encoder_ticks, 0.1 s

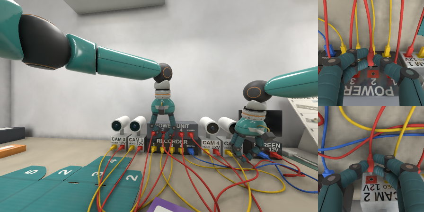R joints 89 60 -72 80 82 -73 -50, 618 -257 879, 21 1 -98, -2 100 1, 6, tips 0 -12 145, 12 11 146, -12 11 146. L joints 107 34 -78 67 87 -82 -36, 618 44 948, 19 0 -98, 3 100 1, 6, tips 0 11 145, 12 -12 146, -12 -11 146. Torso joints 448. Base. Head 7 0. Camera 195 11 1063, 99 12 0, 12 -99 0
3058,2728,1231,2957,2978,1212,1478,6,0,-12,145,12,11,146,-12,11,146,3267,2440,1155,2809,3038,1117,1640,6,0,11,145,12,-12,146,-12,-11,146,448,0,0,2048,2126,2049

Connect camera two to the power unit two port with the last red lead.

3060,2724,1230,2950,2976,1210,1469,0,0,7,135,12,-4,139,-12,-5,138,3267,2437,1156,2797,3038,1117,1632,0,0,-7,136,12,5,139,-12,5,139,448,0,0,2048,2126,2049
